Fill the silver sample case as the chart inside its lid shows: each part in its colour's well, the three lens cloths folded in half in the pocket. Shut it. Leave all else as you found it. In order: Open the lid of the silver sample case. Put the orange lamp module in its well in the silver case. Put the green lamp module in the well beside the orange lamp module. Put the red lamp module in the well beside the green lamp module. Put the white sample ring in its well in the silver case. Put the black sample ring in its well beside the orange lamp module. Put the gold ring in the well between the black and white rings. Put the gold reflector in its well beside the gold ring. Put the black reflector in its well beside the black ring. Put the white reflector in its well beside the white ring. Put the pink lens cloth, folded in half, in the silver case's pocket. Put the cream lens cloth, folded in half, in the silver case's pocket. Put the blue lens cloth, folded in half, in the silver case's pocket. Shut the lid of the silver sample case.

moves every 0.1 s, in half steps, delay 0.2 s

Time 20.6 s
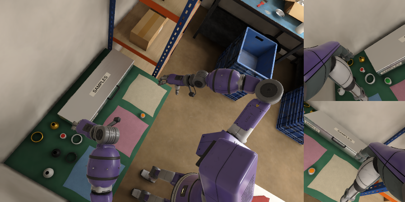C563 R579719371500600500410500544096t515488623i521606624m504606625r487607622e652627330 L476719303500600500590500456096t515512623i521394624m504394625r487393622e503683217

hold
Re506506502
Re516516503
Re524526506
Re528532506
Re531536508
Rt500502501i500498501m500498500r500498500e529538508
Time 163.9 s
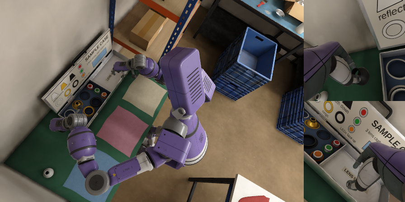C563 R507755404500600500403500525022t515521624i515573625m506544574r490540566e584757411 L437761319500600500600500499007t515468625i515436626m507455563r490457556e493708249

L522500565
L524500565
L526500566
L526500564
L526500562
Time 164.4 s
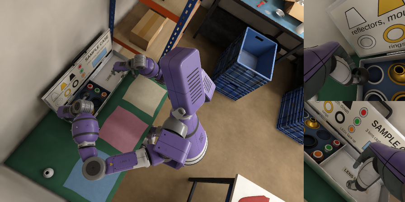C563 R507755404500600500403500525022t515521624i515573625m506544574r490540566e584757411 L443761337500600500600500498007t515468625i515436626m507455563r490457556e488710263

L526500564
L526500564
L526500562
L526500562
L526500562
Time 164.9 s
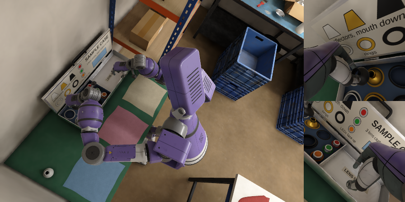C563 R507755404500600500403500525022t515521624i515573625m506544574r490540566e584757411 L450761354500600500600500499007t515468625i515436626m507455563r490457556e487711278

L526502564
L524506563
L520518555
L512534537t502492497
L505542522
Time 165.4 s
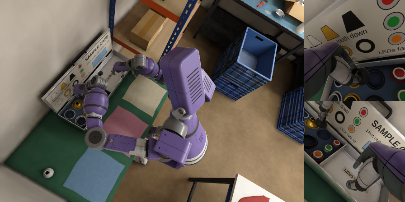C563 R507755404500600500403500525022t515521624i515573625m506544574r490540566e584757411 L457763370500600500600500499007t515468625i515436626m507455563r490457555e488712294

L501534512
L498522504
hold
hold
hold
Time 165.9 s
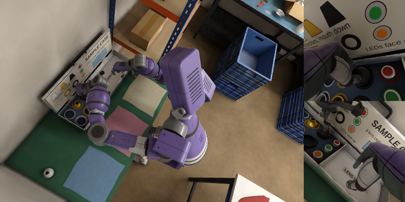C563 R507755404500600500403500525022t515521624i515573625m506544574r490540566e584757411 L457770374500600500600500499007t516468624i515436626m507455563r490457556e490716298

L500500500
L500502500
L500504500
L502506500
L502508502500498500500
L502510502
L500510500
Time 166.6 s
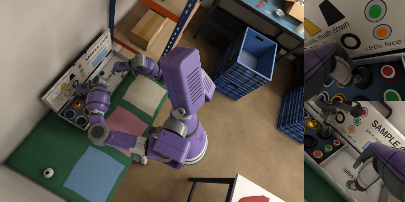C563 R507755404500600500403500525022t515521624i515573625m506544574r490540566e584757411 L457771373500600500600500499007t516468624i515436626m507455563r490457555e490716297

L500510500
L500510500
L500510500
L500508498
L500506500t500492498i501509497
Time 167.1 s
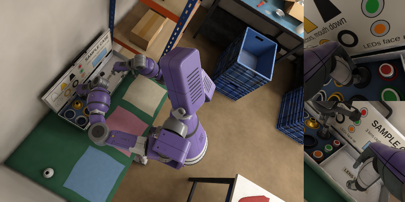C563 R507755404500600500403500525022t515521624i515573625m506544574r490540566e584757411 L458774374500600500600500499007t516468624i515436626m507455563r490457555e490717298

hold
L500502500
hold
hold
hold
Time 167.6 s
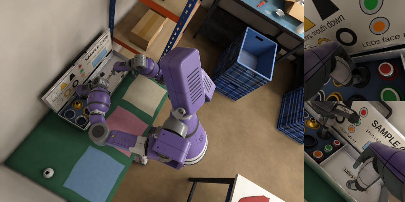C563 R507755404500600500403500525022t515521624i515573625m506544574r490540566e584757411 L458775374500600500600500499007t516468624i515437625m507455563r490457555e491718298

Lt500496499i501504499
Lt501500500i500501500
Lt500501500i500499500
Lt500502500i500498500
Lt500502500i500498500
Lt500503500i500497500
Lt500506500i500496500m500501504r500501504
Lm500501506r500501505
Lt499504500r500501506
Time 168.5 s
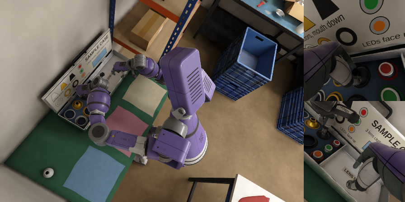C563 R507755404500600500403500525022t515521624i515573625m506544574r490540566e584757411 L458775374500600500600500499013t516472624i515433625m507455563r490457556e491718298

Li500499500m499500506r500501506
Lm499500506r500501505
hold
Lr500501502
Lm500500501
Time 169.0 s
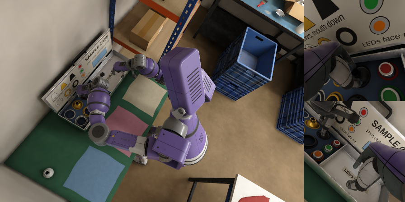C563 R507755404500600500403500525022t515521624i515573625m506544574r490540566e584757411 L458775374500600500600500499019t515477624i515430625m506456572r490459565e491718298

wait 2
L500488500
L500476500
L498458496
L497450488
L492460468500498500500
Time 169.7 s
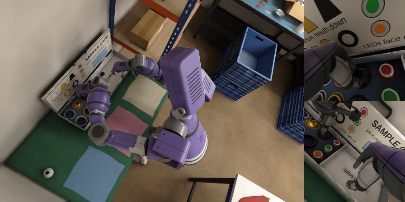C563 R507755404500600500403500525022t515521624i515573625m506544574r490540566e584757411 L458772374500600500600500499019t515477624i515430625m506457574r490460566e490715297

L486478447
L480490435498498500500
L479498431498496500500
L481502431
L482502433500496498500
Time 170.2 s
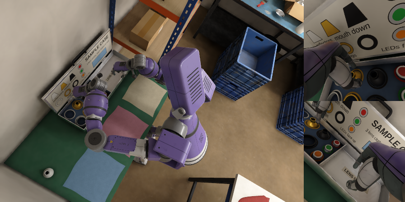C563 R507755404500600500403500525022t515521624i515573625m506544574r490540566e584757411 L454764362499600500600501501019t515477624i515430625m506457574r490460566e487712285

L479500431500496498500
L479500431500496500500
L481500431500496500500
L481500431500496500500
L481500431500496500500
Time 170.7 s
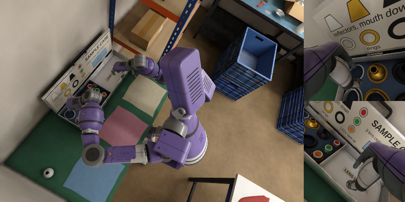C563 R507755404500600500403500525022t515521624i515573625m506544574r490540566e584757411 L449764345500600500600500504019t515477624i515430625m506457574r490460566e487711271

L479500431
L479500431500496500500
L479500431
L481500431500496500500
L481500431
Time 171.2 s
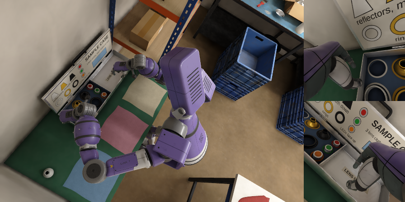C563 R507755404500600500403500525022t515521624i515573625m506544574r490540566e584757411 L444764325500600500600500508019t515477624i515430625m506457574r490460566e491709253

L481500431500496500500
L481500431500496500500
L481500431500496500500
L480500433500496500500
L479500431498496500500
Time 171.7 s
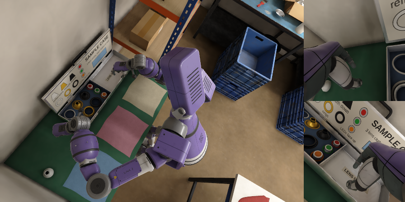C563 R507755404500600500403500525022t515521624i515573625m506544574r490540566e584757411 L439764306499600500599501511019t515477624i515430625m506457574r490460566e497707240

L481500431498496500500
L482500433500496500500
L482500433
L479500431500496500500
L481500431500496500500
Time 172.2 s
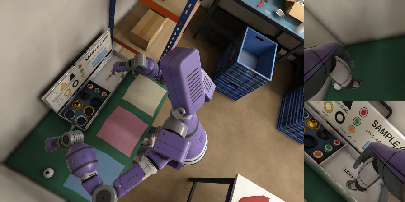C563 R507755404500600500403500525022t515521624i515573625m506544574r490540566e584757411 L434764288500600500599500515019t515477624i515430625m506457574r490460566e504705230

L481500431500496500500
L482502433500496500500
L482510435
L482518439500498500500
L484530447
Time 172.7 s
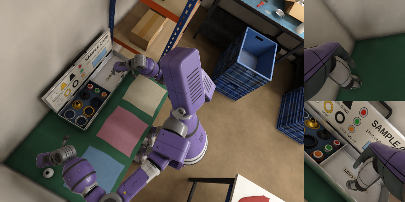C563 R507755404500600500403500525022t515521624i515573625m506544574r490540566e584757411 L428765269500600500598500518019t515477624i515430625m506457574r490460566e509704224

L487540459
L492538470
L495526482
L497512492
hold
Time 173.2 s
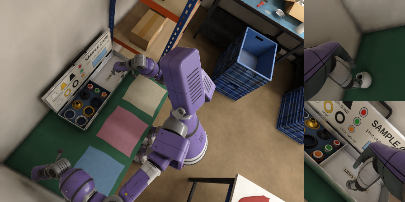C563 R507755404500600500403500525022t515521624i515573625m506544574r490540566e584757411 L425773258500600500598500519019t515477624i515430625m506457574r490460566e511705223

hold
L500500500
Lt500502500i500498500
L500502500
L500506500
L500512498
L500516498
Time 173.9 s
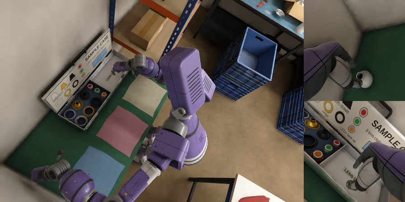C563 R507755404500600500403500525022t515521624i515573625m506544574r490540566e584757411 L425774257500600500598500519021t515478624i515428625m506456574r490460566e511705223

L500516498
L500516498
L500518500
L500516500
L500512500
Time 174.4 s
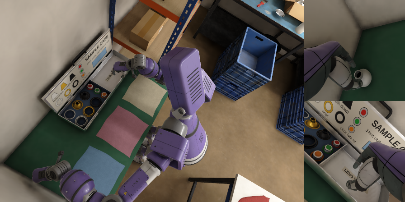C563 R507755404500600500403500525022t515521624i515573625m506544574r490540566e584757411 L425778257500600500598500519022t515479624i515428625m506456574r490460566e510707224

L498508500
hold
L500502500e500492500
hold
hold
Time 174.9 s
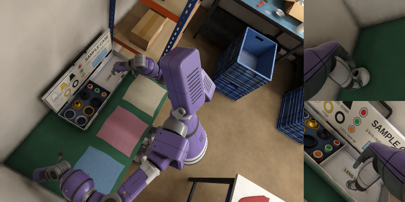C563 R507755404500600500403500525022t515521624i515573625m506544574r490540566e584757411 L425781257500600500598500519022t515479624i515428625m506456574r490460566e510707224

hold
Lt500496500i499502500
Lt500494500i499504500
Li500504500
Lt500495500i500505500
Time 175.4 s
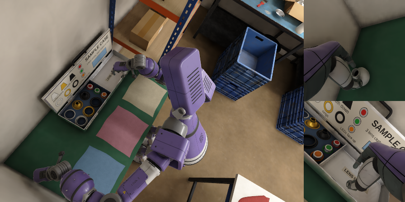C563 R507755404500600500403500525022t515521624i515573625m506544574r490540566e584757411 L425781257500600500598500519018t515476624i515429625m506457574r490460566e510707224

Lt500496500i500505500
Lt500496500i500505500
Lt500496500i500505500
Lt500496500i501505500
Lt500497499i500504499
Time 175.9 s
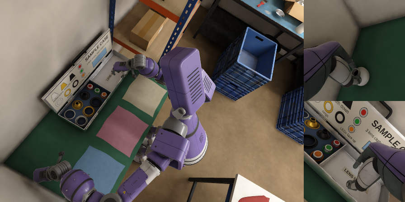C563 R507755404500600500403500525022t515521624i515573625m506544574r490540566e584757411 L425781257500600500598500519010t515470625i515435626m506457574r490460566e510707224

Lt500493498i501508498m500500498r500499498
L500500500t501492497i501508497m500500497r500500497
Lt501490497i501509497m500500497
Lm500500497r500500497
Li501508498m500500497r500500497
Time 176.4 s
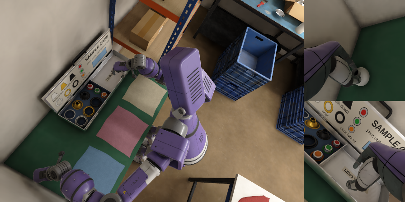C563 R507755404500600500403500525022t515521624i515573625m506544574r490540566e584757411 L425781257500600500598500519008t515469624i515437625m506456571r490460563e510706224

Lm500500497
Lm500500497r500500497
hold
L500498500i501509498m500500497r500499497
L500490502
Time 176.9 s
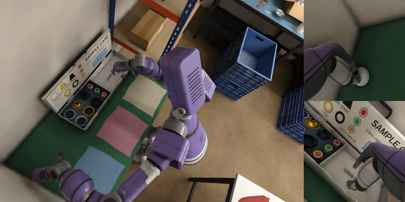C563 R507755404500600500403500525022t515521624i515573625m506544574r490540566e584757411 L425781257500600500598500519007t515469624i515436625m506456567r490460559e510706224

L502480506m500500497r500499498
L503464510
L503450514
L503442518m500499499r500499499
L506446526
